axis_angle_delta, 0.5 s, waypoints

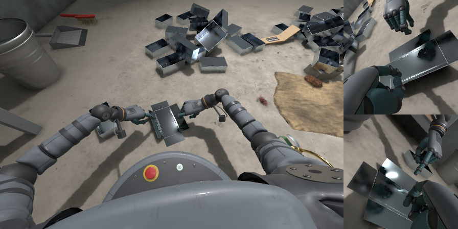R 422 -140 41, 8 27 -96, -3 96 27, 26, tips 16 18 106, 16 75 107, 6 43 74, -9 40 66, -21 39 60. L 421 93 69, 3 -1 -100, -45 89 -2, 0, tips 32 -78 94, 29 -110 121, 5 -40 64, -10 -38 59, -22 -37 55. Head -10 60. Camera 118 -12 643, 49 -9 -87, -17 -98 0

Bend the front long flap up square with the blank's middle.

right position: 0.0 0.2 -1.0; rotation: 0.99 0.13 -0.01 2.1; gripper: 2.6; thumb: 0.0 0.0 0.0; index: -0.1 0.0 0.0; middle: 0.0 0.0 0.0; ring: 0.0 0.0 0.0; little: 0.0 -0.1 -0.1
left position: -0.4 0.5 -0.3; rotation: 0.27 0.90 0.35 1.8; thumb: 0.0 0.0 0.0; index: 0.0 0.0 -0.1; middle: 0.0 0.0 0.0; ring: 0.0 0.1 0.0; little: 0.0 0.0 0.1
